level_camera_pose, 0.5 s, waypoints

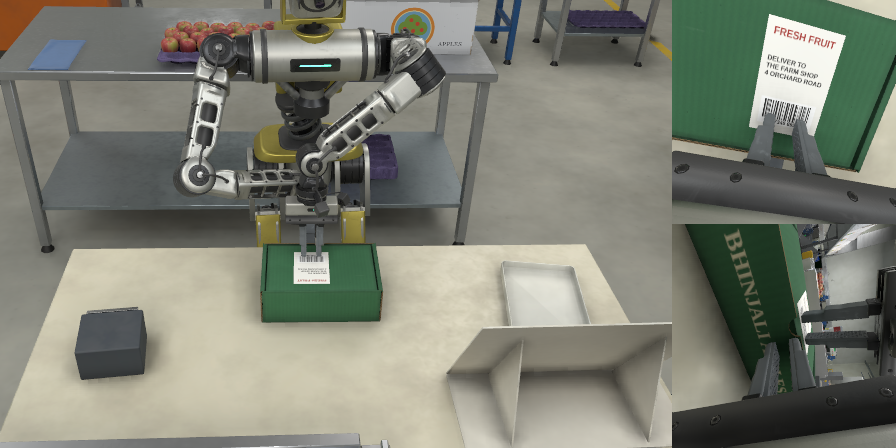R -29 995 1354, 5 21 -98, 2 -98 -21, 14. L -26 966 1296, 1 98 -18, -100 0 -5, 22. Base. Camera 1062, 2 57 82, 100 -3 0
R493749588505521402502402479014 L494741574501598482400500495022 B500500500

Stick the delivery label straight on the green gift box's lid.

R492749599505521402502402479050 L508727574501599483400500495040 B499500500
